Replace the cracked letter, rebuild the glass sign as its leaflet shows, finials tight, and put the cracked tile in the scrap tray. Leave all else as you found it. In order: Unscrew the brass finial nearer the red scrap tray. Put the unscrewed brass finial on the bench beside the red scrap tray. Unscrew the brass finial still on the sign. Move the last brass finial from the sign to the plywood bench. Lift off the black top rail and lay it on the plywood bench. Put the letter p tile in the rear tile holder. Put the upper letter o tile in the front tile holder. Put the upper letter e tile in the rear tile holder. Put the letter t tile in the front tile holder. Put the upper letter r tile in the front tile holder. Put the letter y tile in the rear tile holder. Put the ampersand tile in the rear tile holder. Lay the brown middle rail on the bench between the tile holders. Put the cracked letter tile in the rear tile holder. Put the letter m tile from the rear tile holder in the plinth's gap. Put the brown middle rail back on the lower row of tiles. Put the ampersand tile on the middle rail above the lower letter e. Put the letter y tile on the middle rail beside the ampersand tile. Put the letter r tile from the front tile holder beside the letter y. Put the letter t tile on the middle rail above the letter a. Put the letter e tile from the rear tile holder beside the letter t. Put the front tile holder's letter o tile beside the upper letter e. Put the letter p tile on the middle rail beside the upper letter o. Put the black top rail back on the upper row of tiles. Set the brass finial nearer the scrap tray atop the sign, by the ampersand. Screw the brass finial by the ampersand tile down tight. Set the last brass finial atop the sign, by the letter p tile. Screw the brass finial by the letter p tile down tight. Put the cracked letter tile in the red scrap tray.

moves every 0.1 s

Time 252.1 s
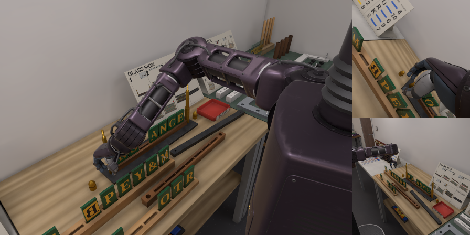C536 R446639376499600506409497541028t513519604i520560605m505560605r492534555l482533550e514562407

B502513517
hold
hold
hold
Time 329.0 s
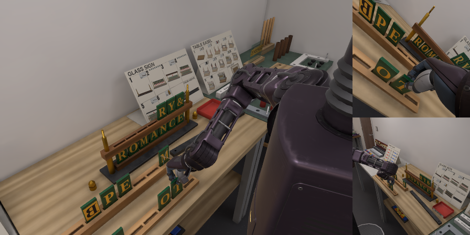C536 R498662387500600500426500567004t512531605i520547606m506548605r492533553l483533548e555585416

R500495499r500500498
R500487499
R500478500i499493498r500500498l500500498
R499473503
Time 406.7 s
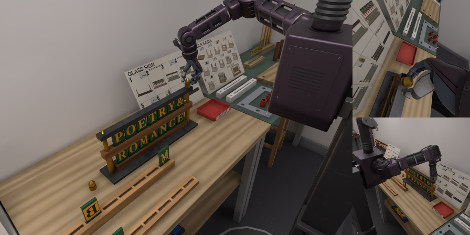C536 R512623494463591482582541540036t513515605i520562605m506564605r491535551l482534546e569544493

Ri499507500m500501499l500500501
Ri500501500m500499500l500500501
Ri500498500r500500502l500500501
R500499499500493500500l500500501
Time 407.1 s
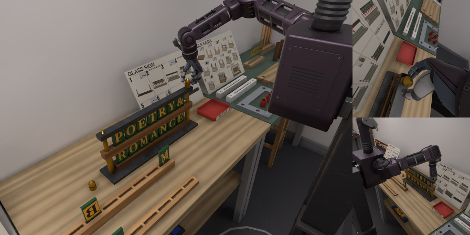C536 R512623494463591482581541541037t513515604i520565605m506564605r491535554l481534548e569544493

R499499500500473500500l500500501
R499500500500454500500l500500501
R498500500500444500500r500499501e508499504
R497499500500443500500l501500501
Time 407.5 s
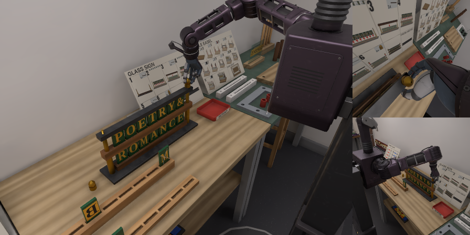C536 R512623494481591463542541581037t513515604i519564605m506564605r491534555l481534549e571544495

R497499500500443500500
R497499499500443500500e509502505
R497500498500443500500l500499501
R497499497500443501500
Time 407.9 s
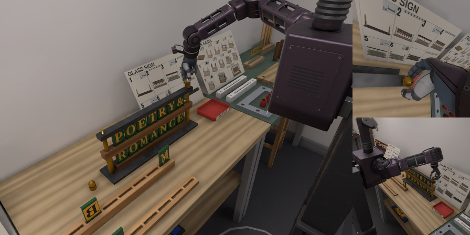C536 R512623494514591461470542586037t513515604i519564605m506564605r491534555l482533550e575545497

R498499497500443501500e507505504
R498499497500443500500
R498499496500442500500
R498500495500442500500
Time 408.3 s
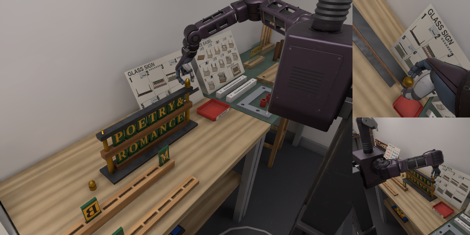C536 R511623494538591482417542538037t513515604i519564605m506564605r491534555l482533550e577548498

R500500496500443501500e502509502
R501500495500442501500
R501499495500442501500
R501499495500442500500
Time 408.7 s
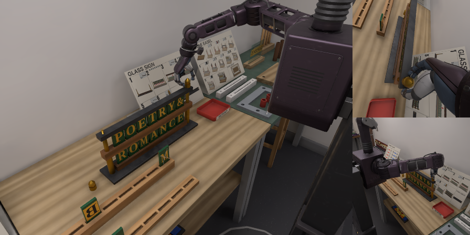C536 R512623494538591515415541466037t513515604i519564605m506564605r491534555l482533550e577553499

R501499496501443500500e493510498
R502500496501442500500e492507497
R503500496500442500500e493507497
R504499497500442500500
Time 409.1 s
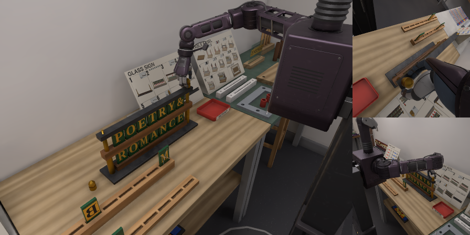C536 R512623494515591538466541415037t513515604i519564605m506564605r491534555l482533550e574556498

R503499498500442500500
R503500499500443500500
R503500499500443500500
R503500499500450500500
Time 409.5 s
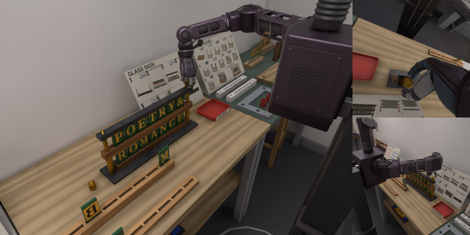C536 R512623494483591537537541417037t513515604i519564605m506564605r491534555l482533550e572559497

R502499499501470500500
R501499499501489500500
Re490471493
Re489466492
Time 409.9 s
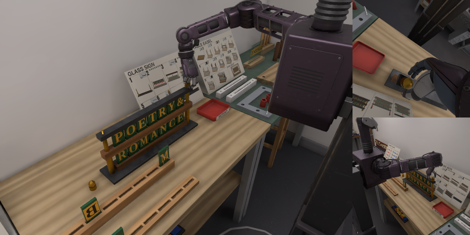C536 R512623494477591534552541425037t513515604i519564605m506564605r491534555l482533550e570554496

hold
hold
Rt499501500i500499500m500498500
Rt499504500i500496500m500495500
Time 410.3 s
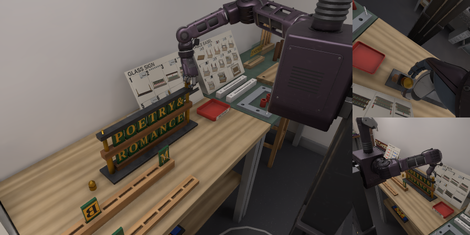C536 R512623494477591534551541425035t513515604i519564605m506563605r491534555l482533550e569549494

R500499498
Rt500504500i500496500m500495500
Ri500497500m500495500
Rt500503500i501497500m500495500
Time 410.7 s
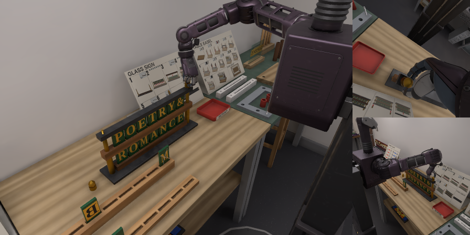C536 R512623494477591534551541425026t512519604i519559605m506557605r491534555l482533550e569549494

Ri501497500m500495500
Rt500500501i500497501m499500500
R500500499500501500500t500498501i500497501
R499500499500516500500i500496500
R498500498500538500500t500502500i500498500m500499500
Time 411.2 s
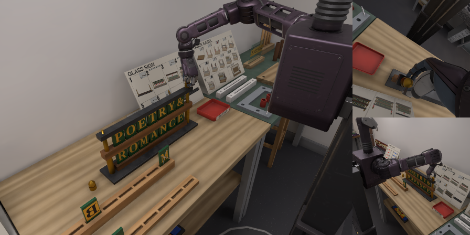C536 R512623494479591536545541421026t512518605i520555606m505557606r491534555l482533550e569550494

R496499498500552500500t501511497i499495498m500495498r500500499l501500499e503497501
R496499498500557500500t502519495i498492498m500491497r500500497l501500498e504493501
R496500499500557500500t502524492i498489496m500488495e506494502
R497501500500558500500t503521493m500488495l501500498e508498504
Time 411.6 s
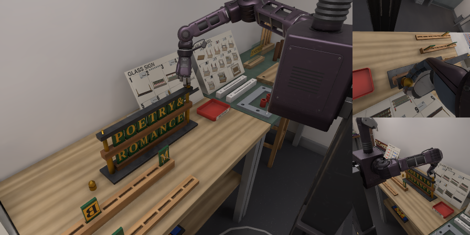C536 R512623494510591540478541411020t512522604i520553605m505556605r491534553l482533548e570548495

R498500501500558500500t503522493m500487495r500500498l501500498
R498501501500557500500r500500498e510500505
R499501502501558500500t504521493r500500498l500500498
R500501502501558500500e509499504
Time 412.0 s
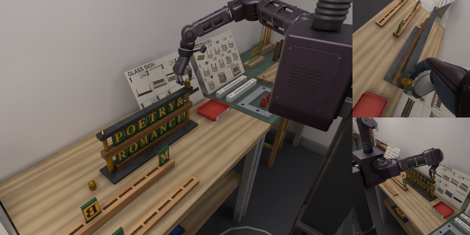C536 R511623494535591520421541454020t511522604i520552605m505556605r492533551l483533546e573547497

R501501502500558499500r500500498l500500498e509501504
R502501502500558499500e509503504
R503501502500558499500
R504501501501557499500t504521493r500501498l500501499e503499501
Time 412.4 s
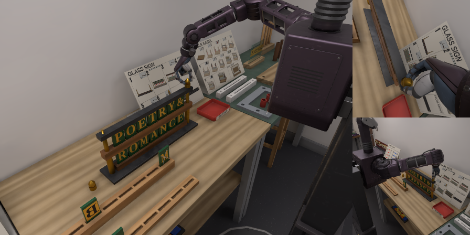C536 R511623495539591487413541526019t511522604i520553605m505556606r492533549l482533544e576547498

R505501500500557499500
R505501499500558499500
R505501499500557499500
R506501498500557499500e491494495
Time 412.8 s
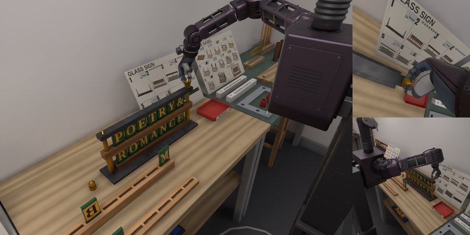C536 R511623495518591463459541581020t512523604i520553605m505556606r492534548l482534544e576545497

R506501497500557499500e490493494
R505501496499557498500
R505501495499557498500
R504501494499557499500e487497493
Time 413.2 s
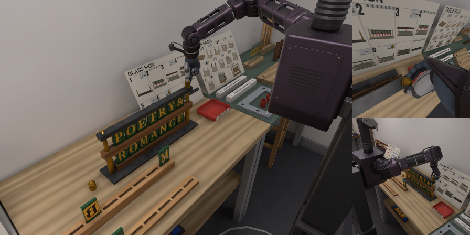C536 R512623495486591461530541586020t512523604i520553605m505556606r492534548l482534544e572544495

R504501494500557499500e487495492
R503501493500557499500e490499494
R502501494499541499500e493503497
R501501495499519500500
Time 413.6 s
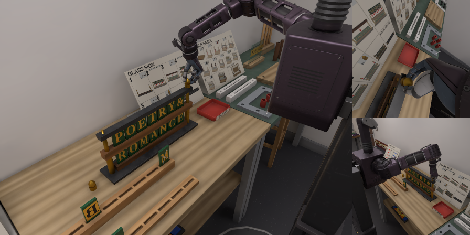C536 R512623495464591481580541544020t513523604i520553605m505556606r492534548l482534544e568542493

R500501496
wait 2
Rt502514496i499494498m499491496r500501500l500501500
Rt500503499i500499499m500498499r500501500l500501500
Rt500498500i500502500m500502500r500499500l500499500
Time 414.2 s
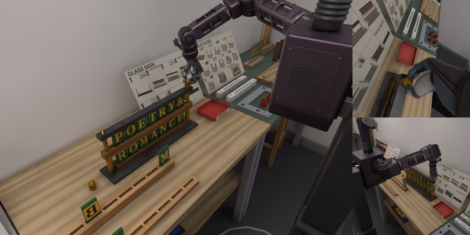C536 R512623495463591483582541540020t513522604i520553605m505556605r492535548l482535543e568542493

Rt500496500i500504500m500504500r500499500l500499500
Rt500494500i500507500m500507500r500499501l500499501
Rt500493500i500509501m500507500r500500502l501499502
Rt500496500i499509501m500504500r500501504l501499504
